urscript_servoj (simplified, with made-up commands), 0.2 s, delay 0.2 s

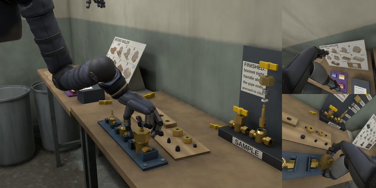R joints 18 1 111 116 11 -87 -52, 85 -603 76, -1 0 -100, 47 -89 0, 50, tips 15 14 125, 24 79 125, 6 79 125, -10 41 66, -22 40 59. L joints 93 0 -73 79 54 -98 71, 580 -93 427, 0 0 -100, -100 0 0, 96, tips 15 12 123, 21 -106 124, 4 -106 125, -13 -107 122, -28 -104 102. Torso joints 853. Base. Camera -624 -1000 448, 83 47 -30, 48 -88 -3
right: servoj([0.3121, 0.0248, 1.9459, 2.0190, 0.1997, -1.5142, -0.9148])
right: rq_move(121)
right: set_thumb([0.015, 0.014, 0.125])
right: set_index([0.024, 0.079, 0.125])
right: set_middle([0.006, 0.079, 0.125])
right: set_ring([-0.010, 0.041, 0.066])
right: set_little([-0.022, 0.040, 0.059])
left: servoj([1.6306, 0.0053, -1.2697, 1.3721, 0.9342, -1.7023, 1.2328])
left: rq_move(0)
left: set_thumb([0.015, 0.012, 0.123])
left: set_index([0.021, -0.106, 0.124])
left: set_middle([0.004, -0.106, 0.125])
left: set_ring([-0.013, -0.107, 0.122])
left: set_little([-0.028, -0.104, 0.102])
set_torso([0.853])
set_base([0.000, 0.000, 0.0000])

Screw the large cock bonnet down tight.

right: servoj([-0.0311, 0.1932, 1.8226, 1.7314, 0.6582, -1.8750, -1.3890])
right: rq_move(120)
right: set_index([0.023, 0.079, 0.125])
left: servoj([1.6303, 0.0053, -1.2704, 1.3728, 0.9332, -1.7020, 1.2337])
